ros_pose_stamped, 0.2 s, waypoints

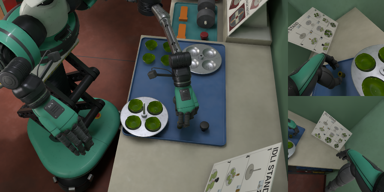R 447 -394 319, 0 0 -100, 99 -10 0, 96, tips 15 -12 123, 21 106 124, 4 106 125, -13 107 122, -28 104 102. L 638 -59 63, -1 -1 -100, -64 77 0, 31, tips 15 -24 124, 23 -69 125, 6 -69 125, -9 -40 66, -22 -39 59. Base. Camera 827 -714 1073, -28 54 -79, 90 44 -1
right_pose: {position: {x: 0.4470, y: -0.3945, z: 0.3188}, orientation: {x: -0.742, y: -0.670, z: 0.001, w: 0.001}}
right_gripper: {position: 0.0960}
right_thumb: {thumb_x: 0.0150, thumb_y: -0.0120, thumb_z: 0.1231}
right_index: {index_x: 0.0211, index_y: 0.1057, index_z: 0.1242}
right_middle: {middle_x: 0.0040, middle_y: 0.1063, middle_z: 0.1253}
right_ring: {ring_x: -0.0125, ring_y: 0.1067, ring_z: 0.1216}
right_little: {little_x: -0.0281, little_y: 0.1044, little_z: 0.1022}
left_pose: {position: {x: 0.6381, y: -0.0592, z: 0.0632}, orientation: {x: 0.337, y: -0.941, z: 0.004, w: 0.005}}
left_gripper: {position: 0.0308}
left_thumb: {thumb_x: 0.0151, thumb_y: -0.0236, thumb_z: 0.1245}
left_index: {index_x: 0.0234, index_y: -0.0695, index_z: 0.1254}
left_middle: {middle_x: 0.0064, middle_y: -0.0694, middle_z: 0.1247}
left_ring: {ring_x: -0.0093, ring_y: -0.0404, ring_z: 0.0660}
left_little: {little_x: -0.0215, little_y: -0.0394, little_z: 0.0593}
base: {forward: 0.0000, left: 0.0000, turn_left: 0.000}

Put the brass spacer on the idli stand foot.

right_pose: {position: {x: 0.4472, y: -0.3949, z: 0.3185}, orientation: {x: -0.737, y: -0.675, z: -0.001, w: 0.000}}
left_pose: {position: {x: 0.6386, y: -0.0595, z: 0.0617}, orientation: {x: 0.345, y: -0.939, z: 0.004, w: 0.005}}
left_gripper: {position: 0.0316}
left_thumb: {thumb_x: 0.0152, thumb_y: -0.0233, thumb_z: 0.1242}
left_index: {index_x: 0.0234, index_y: -0.0698, index_z: 0.1254}
left_middle: {middle_x: 0.0064, middle_y: -0.0698, middle_z: 0.1248}
left_ring: {ring_x: -0.0103, ring_y: -0.0404, ring_z: 0.0660}
left_little: {little_x: -0.0207, little_y: -0.0393, little_z: 0.0583}
base: {forward: -0.0001, left: -0.0003, turn_left: 0.000}
